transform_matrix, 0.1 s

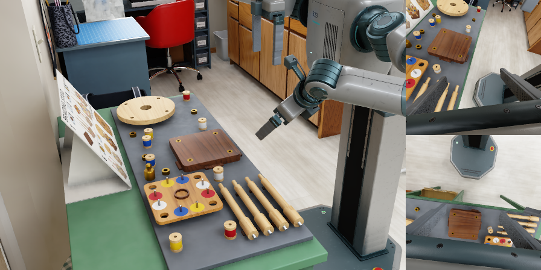R 358 53 327, 0 0 -100, 0 100 0, 128. L 421 266 214, 3 -71 -70, -90 -32 29, 128. Base. Camera 917 1204 749, -25 -84 -48, -95 31 -5
right matrix: -1.000 0.000 -0.002 0.358 0.000 1.000 -0.002 0.053 0.002 -0.002 -1.000 0.327; gripper: 0.128
left matrix: 0.428 -0.903 0.030 0.421 -0.625 -0.320 -0.712 0.266 0.653 0.285 -0.702 0.214; gripper: 0.128
base: 0.000 0.000 0.000

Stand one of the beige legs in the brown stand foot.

right matrix: -1.000 0.000 -0.001 0.358 0.000 1.000 -0.001 0.053 0.001 -0.001 -1.000 0.327
left matrix: 0.256 -0.966 -0.046 0.405 -0.851 -0.203 -0.484 0.297 0.458 0.163 -0.874 0.167
